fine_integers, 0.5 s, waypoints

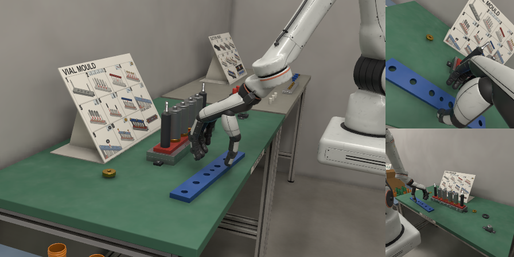R 445 334 56, 0 0 -100, 100 -5 0, 68, tips 22 22 176, 30 111 178, 5 111 178, -18 112 173, -40 115 156. Base. Camera 64 1378 480, 38 -88 -30, -91 -41 5
44479,33425,5598,22767,21571,22,6823,2153,2165,17638,3019,11130,17834,550,11105,17794,-1760,11163,17264,-3950,11455,15551,0,0,0

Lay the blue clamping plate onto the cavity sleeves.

44534,33384,1953,22777,21573,27,6814,2155,2160,17638,2984,11077,17782,581,11069,17775,-1757,11103,17265,-3945,11468,15549,1,-19,-1
